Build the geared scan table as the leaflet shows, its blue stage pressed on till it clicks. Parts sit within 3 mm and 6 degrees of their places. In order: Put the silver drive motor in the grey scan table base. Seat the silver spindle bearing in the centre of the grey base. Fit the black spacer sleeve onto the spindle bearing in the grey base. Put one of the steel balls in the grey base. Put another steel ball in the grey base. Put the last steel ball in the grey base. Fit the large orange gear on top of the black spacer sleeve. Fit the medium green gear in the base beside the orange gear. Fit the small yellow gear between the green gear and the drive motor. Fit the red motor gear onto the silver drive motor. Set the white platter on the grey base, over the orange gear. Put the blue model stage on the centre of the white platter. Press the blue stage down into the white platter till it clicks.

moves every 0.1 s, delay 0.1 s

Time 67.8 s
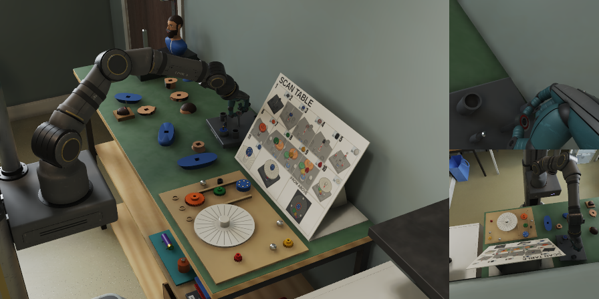C535 R508746662500600500575500566009t515524590i515554591m505538553e421678613

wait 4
Rt500503499i501496499
Rt499500500i500499500
Rt500499500i500501500
Rt500498500i500502500
Rt500497500i500502500
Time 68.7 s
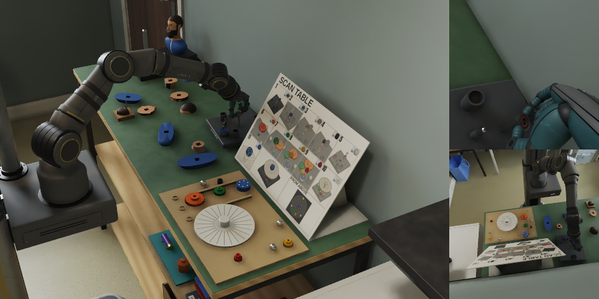C535 R508746662500600500572500570010t515523590i514555592m505538553e421678613

Rt500496501i500503500
Rt499497500i499503500
Ri499503500m500499503
Rm500500505
Rm500500505
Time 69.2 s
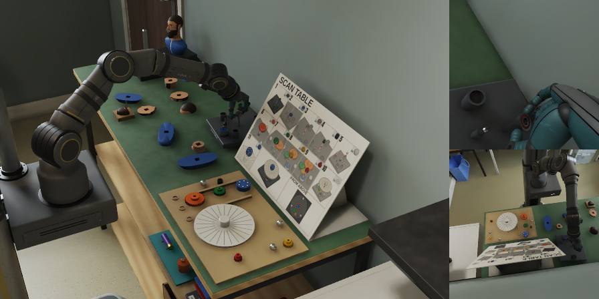C535 R508747662500600500572500570016t514519590i514559592m505537554e421678613

R500498499m500500505
R500496499m500499504
R500488499500500499500m500499504
R499478498501500497500
R499475498501500496500
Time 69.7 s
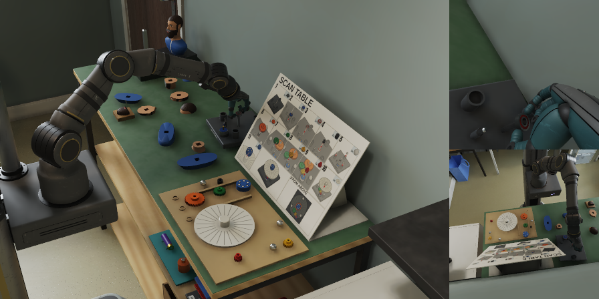C535 R508745662501600500572500570016t514519590i514560592m505536562e421677613

hold
R500490498
R500496499500500499500
hold
hold
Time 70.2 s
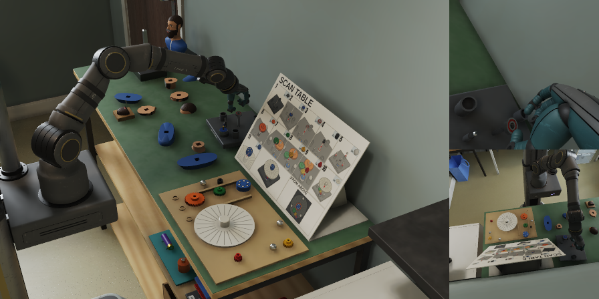C535 R507740662504600501572497570016t514519590i514560592m505536562e419674612

hold
Rt500499501i500501501
Rt500495507i500507508m499501510
Rt500485513i501518513m499512529
Rt499476512i504524510m499537539
Rt499476505m501549530
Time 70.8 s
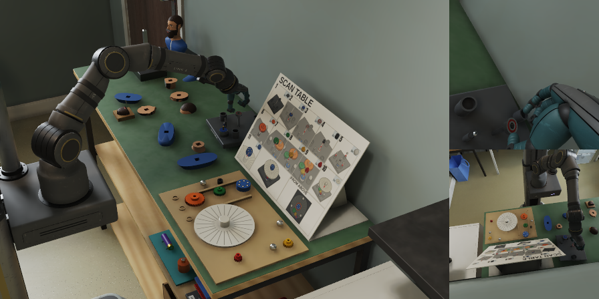C535 R507740662504600500572497570027t514513598i514569601m504537575e419674612

Rt499485500i504508500m501539513
Rt499493499i503505500m501522502
hold
hold
hold
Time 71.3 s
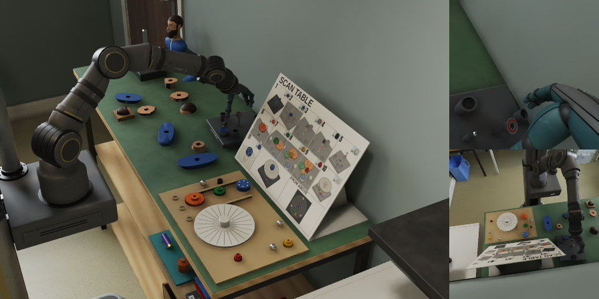C535 R507740662504600500572497570080t513489603i520589604m505589606e419674612

hold
Rt500505501i500490501m500495499
Rt500511501i500485501m500489499
Rt500513501i500486501m500488500
Rt500513500i500487500m500487500
Rt500512500i500488500m500488500
Rt500512500i500488500m500488500
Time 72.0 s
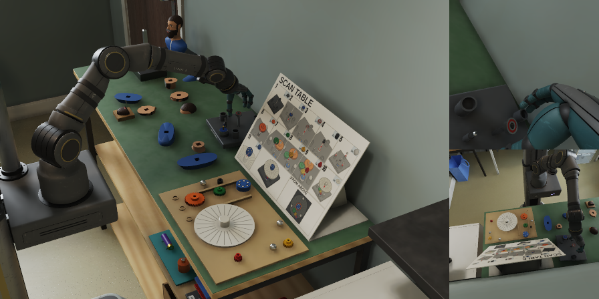C535 R507740662504600500572497570054t513505604i520570605m505574605e419674612

Rt500512500i500488500m500488500
Rt500511500i500488500m500488500
Rt500510500i500488500m500488500
Rt500510500i500494500m500488500
Rt500510500i500496500m500495500
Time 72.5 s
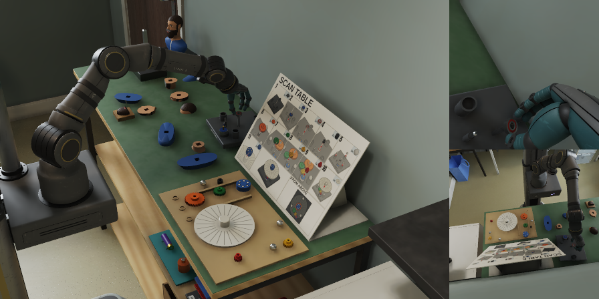C535 R507740662504600500572497570020t513521605i520551606m505555605e419674612

Rt500504500m500496500
Rt500504500
Rt501506498i500496499m500496499
Rt500502500i500499500m500499500
Ri500501500
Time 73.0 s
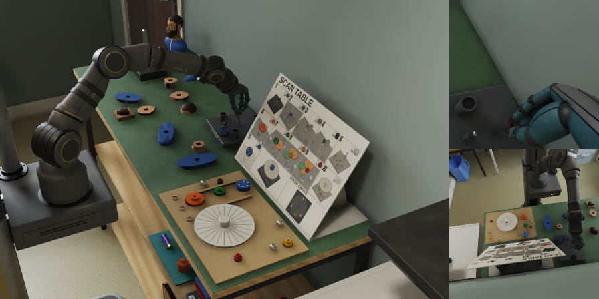C535 R507740662504600500572497570005t513531604i520547605m505548605e419674612

R501501500
R501503500
R502505500
R501507500
R501508499
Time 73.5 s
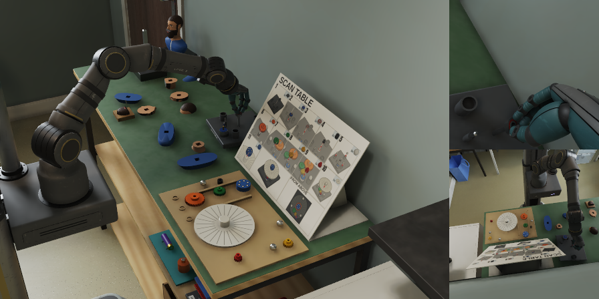C535 R508741662504600500572497570007t513529605i520549605m505549605e419675612

R500509499
R500512499
R500515499
R500517499
R500520499i501500500
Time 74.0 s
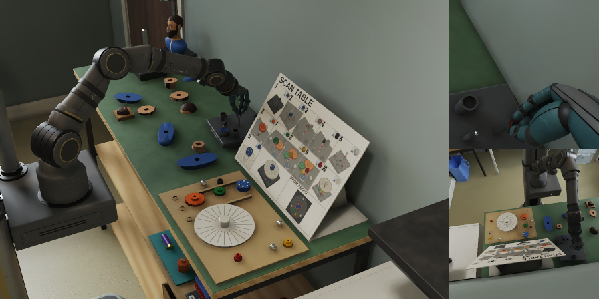C535 R508741662505600501572495570006t513530604i520549605m505549605e419675612

R501521499e502507505
hold
Rm501500501
hold
hold
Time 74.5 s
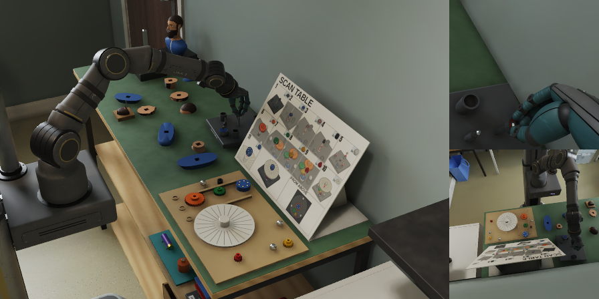C535 R508743662506600502572495570006t512530604i521548605m506548605e420676613

Ri499500501m500501501
Rt501499500
R500517499
R500519499m500502501
R500522499t501499501
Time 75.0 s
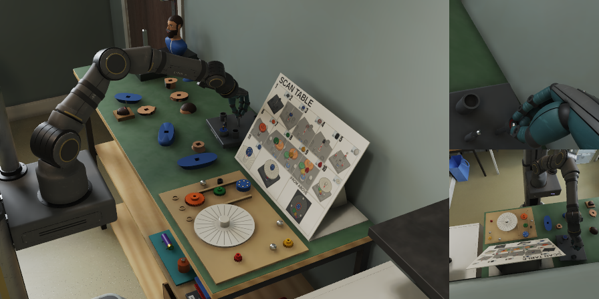C535 R508743662506600502572495570005t512530604i520548606m505548605e420676613

R500524499
R500523499i500501500
hold
hold
Rt501498501
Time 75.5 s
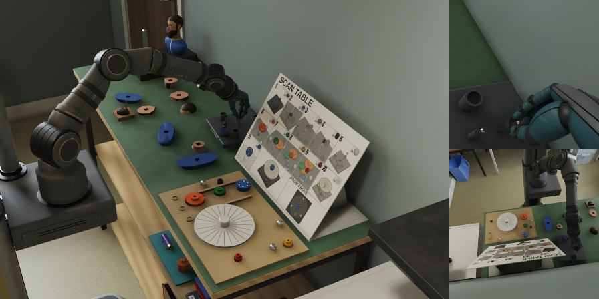C535 R508745662506600502572495570005t512531604i520549605m505548605e420676613

Rm500503502
hold
hold
R500519499t502497501
R500521499
R500524499
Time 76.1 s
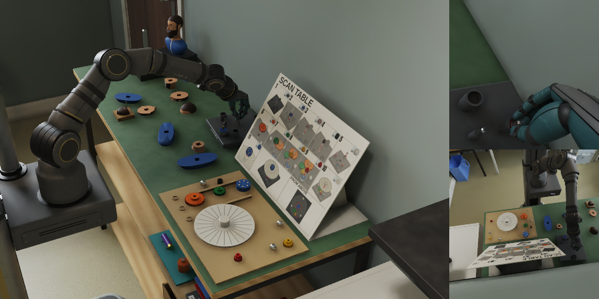C535 R508746662506600502572495570005t512530604i520549605m505548605e420676613

R500524499
R500522499
Rm500504502
hold
Rt501496501m501504502
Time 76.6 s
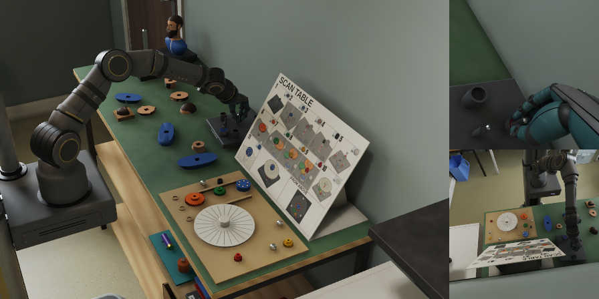C535 R508748662506600502572495570005t513531604i520549605m505548605e421677613

hold
hold
Ri500499500
Rm500504502
hold
hold
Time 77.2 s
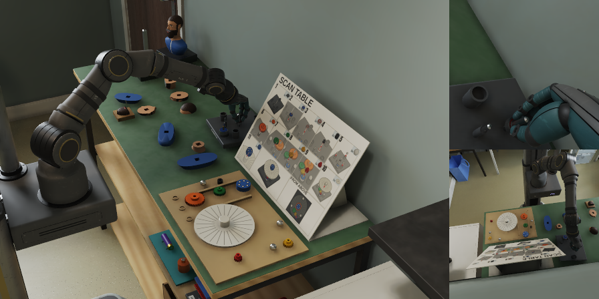C535 R508749662505600502572495570006t513530604i520549605m505548605e421677613

R500517499m500505502
R500520499
R500522499t501495502
R500524499
R500523499t501495501
hold
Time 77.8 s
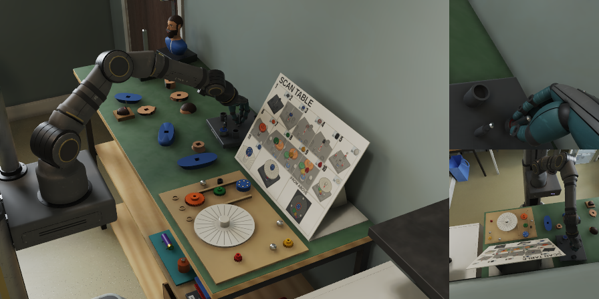C535 R508751662506600502572495570006t513530605i520549605m505549605e422678613

hold
Ri500500499
Rt502495501
hold
Rt501498501i500501500m500502501
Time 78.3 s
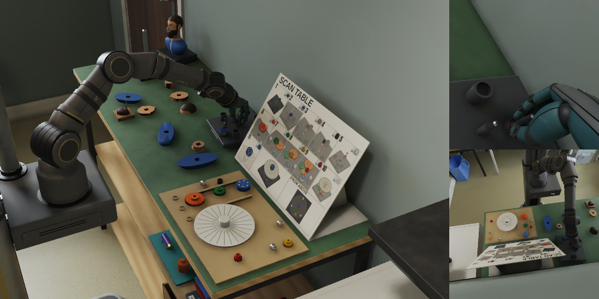C535 R508752662505600501572495570006t513530604i520549605m505549605e422678613

Rt501505499i499498500m500498500
Rt501512496i499495499m500495498
Rt502518493i498492497m499492496
R500515500t502516494i499492497
R501518500t502510497i499494498m500499500
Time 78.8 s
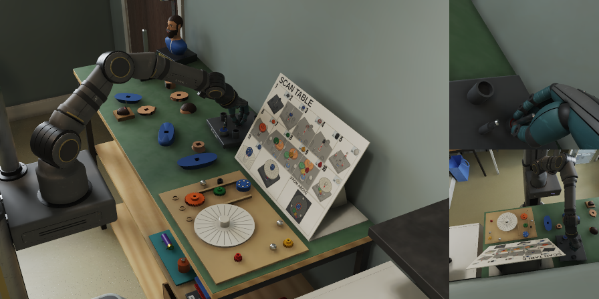C535 R508752662505600501572495570002t512532603i520551605m505543602e422678613

R501519500t502508497m501502501
hold
R500515499
R500510499
R499505499t503510497i499493498m499500500
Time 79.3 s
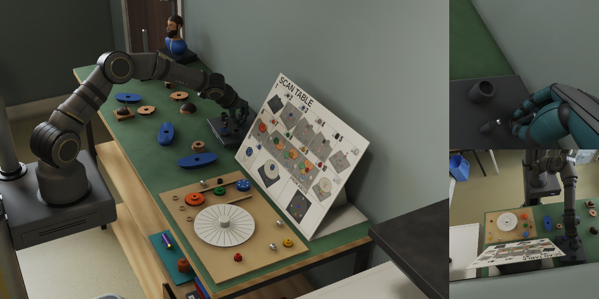C535 R508753662506600502572494569002t511533603i520551605m505543602e422679613

R499502499t503511496i498492498m500499500
R499500499m500499500
hold
Rt502510497
Rt502508497i499493498m500501500
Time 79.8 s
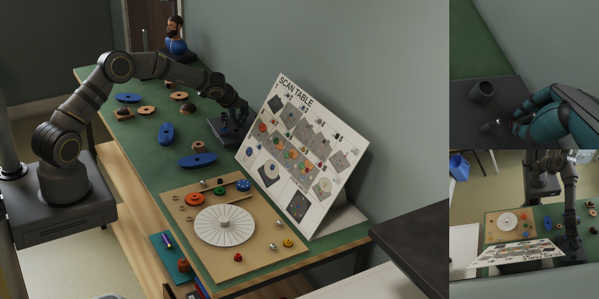C535 R508752662504600501572496570001t512534603i520552605m505543602e422678613

Rt502505499i499494499m500502501
Rt502503499m500502501
Rt501502499i499495498m500502501
Rt501501499i499497498m500503501
Rt501495500i500501499m500507501
Rt501490501i500505500m500511502
Rt501489501i500506500m500510501
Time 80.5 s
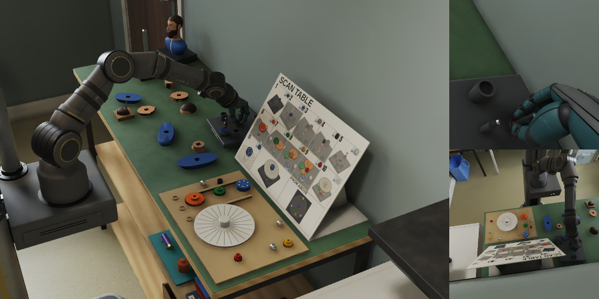C535 R508752662504600501572496570010t513529603i520552605m505550604e421678613

Rt500491501i500506500m500508501
Ri500503500m500507501
Rt500498501m500503501
Rm500500501
R501495500m500499500
R501489500
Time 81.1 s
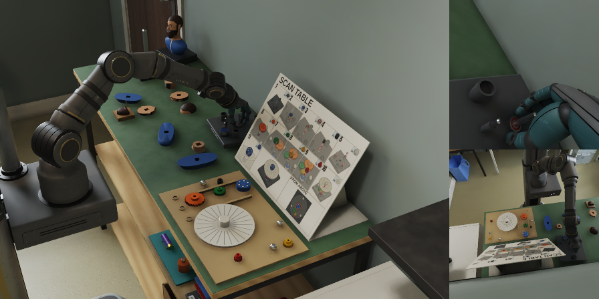C535 R508753662504600500572497570025t513520605i520558605m505559606e421678613

R501478500
R500467499
R498461488
R494462470500502501500
R490470451500503501500
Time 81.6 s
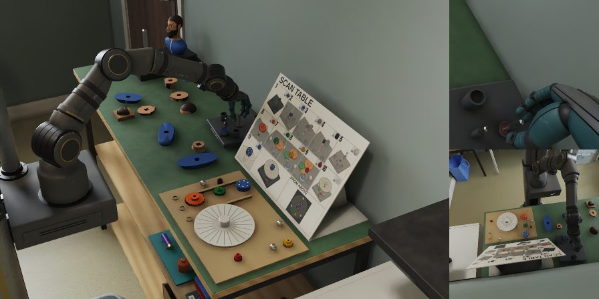C535 R508743661505600500572496570025t513521605i520558605m505558605e419673611

R487480438500504502500e481466472
R486489430
R485495427500503502500
R485499426500504502500
R485500426
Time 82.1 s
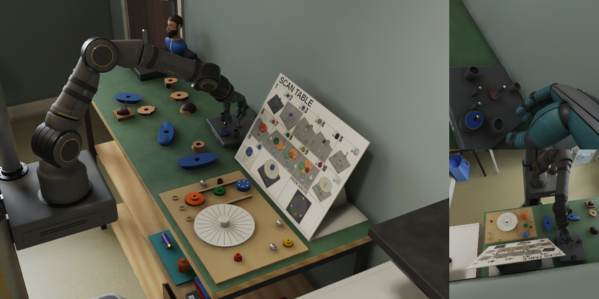C535 R503736637503600501574497567025t513521605i520558605m505558605e412661599

R485501426499504501500
R485501426499504501500
R485504427499504502500
R485507428500504502500
R486512433500503502500
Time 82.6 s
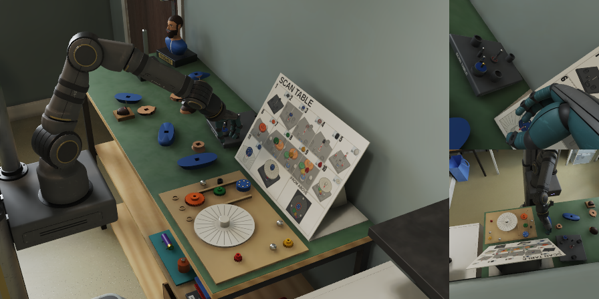C535 R497737609502600500578498563025t513521605i520558605m505558605e408655586

R488516441500503501500
R490519454500503501500
R494520468
R497516481
R499511490499501501500
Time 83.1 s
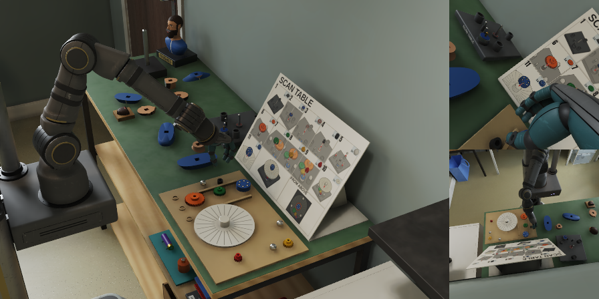C535 R493743590501600501580499560025t513521605i520558605m505558605e409654581

hold
hold
R500500500
hold
hold
R500504500e503501505
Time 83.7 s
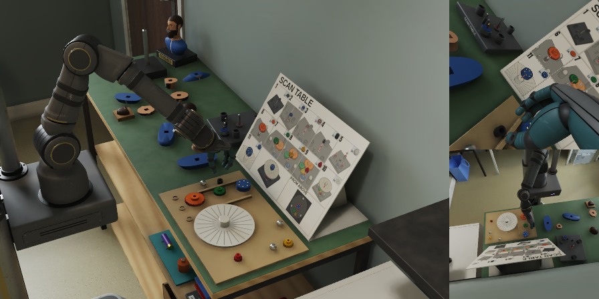C535 R493745588500600500581500559025t513521605i520558605m505558605e409654582

R500511500e506503506
R500520500
R499527501
R499528500
R500525500
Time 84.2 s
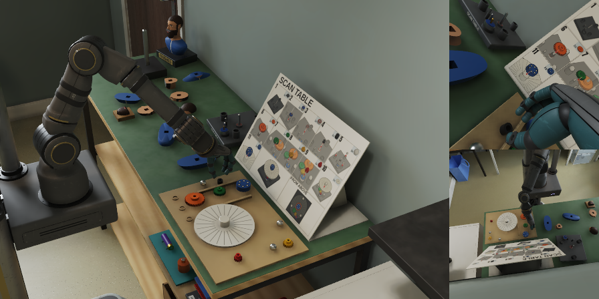C535 R492752588500600500581500559025t513521605i520558605m505558605e413656584

R500517500
hold
R500504500
hold
hold
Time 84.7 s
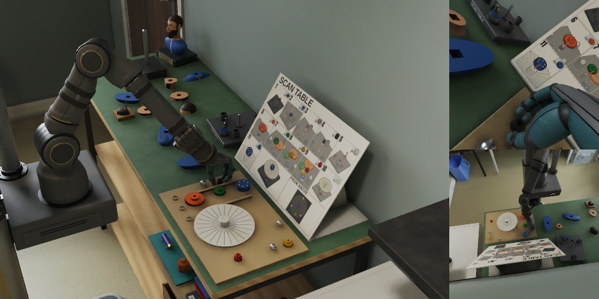C535 R492756588500600500581500559025t513521605i520558605m505558605e416658584

hold
hold
hold
R501500501
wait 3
R500500500t500502499
Rt500507499i500496500m500495500
Rt500506500
Rt500504500i500496500m500495500
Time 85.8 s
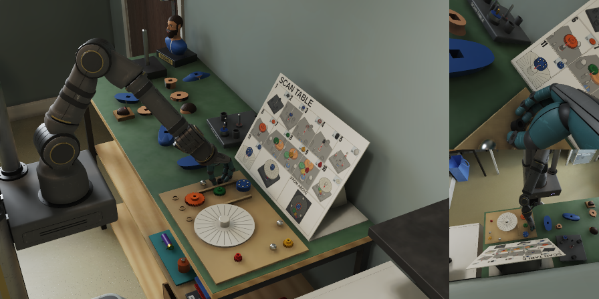C535 R492756589500600500581500559021t513523604i520557605m505557605e416658584

Rt500504500i500496500m500495500
Rt500504500i500496500m500495500
Rt500502500i500496500m500497500
Rt500499500i500496500m500500499
Ri500495500
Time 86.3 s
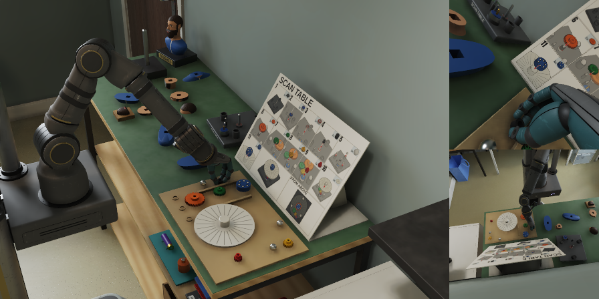C535 R492756589500600500581500559011t513527605i520551605m505551606e416658584

Rt500505499i500499500m500497499
Rt501511497i499499499m500495499
Ri499499499
Rt501510497i499497498m500495498
Rt500510497i499495498m500494497
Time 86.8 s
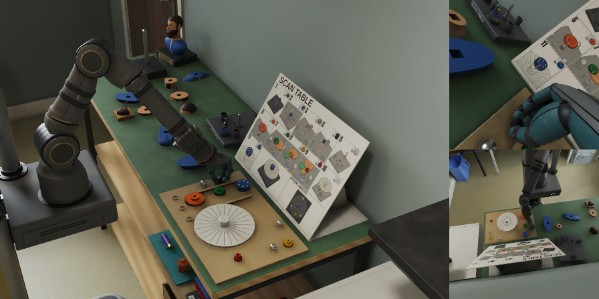C535 R492756589500600500581500559009t513529604i520550605m505551606e416658584

hold
Ri499496499
hold
hold
R500493500
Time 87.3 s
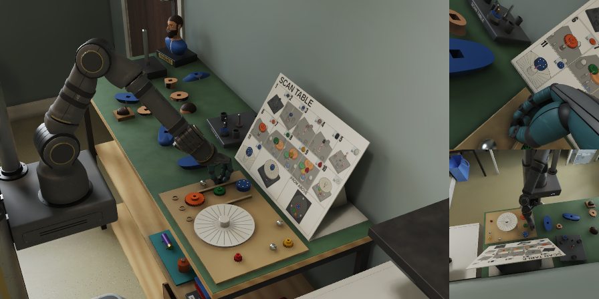C535 R492756589500600500581500559008t513529604i520550605m505550605e416658584

R501485502
R502474509
R504466519
R508464535500501500500
R511465551500502499500
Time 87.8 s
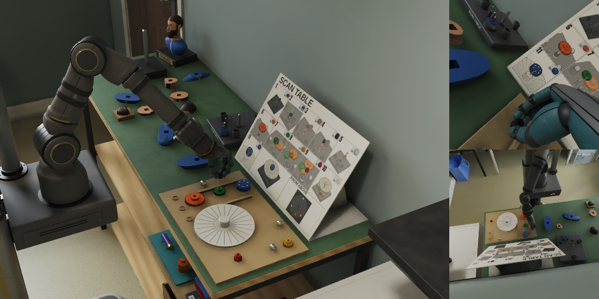C535 R493749592500600500581500559008t513529604i520550605m505550605e411655584

R513470563
R514475571500502499500
R515481575500502500500
R516486577500502500500e503514538
R516490578500502499500e505519542
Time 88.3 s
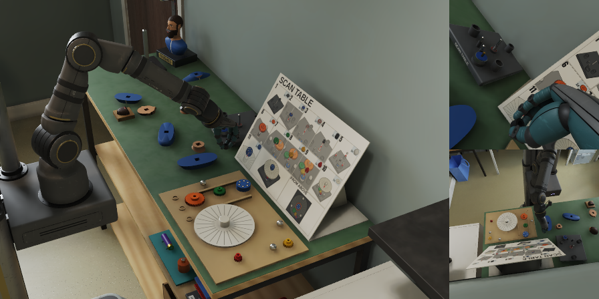C535 R497739613500600499582500557008t513529604i520550605m505550605e408656590

R516494578500502499500
R515497578500502499500
R515499576501502499500t500511497m500493498
R514501571501502499500t500512496i499495498m500493497
R512503563501502499500t500513495m499492496
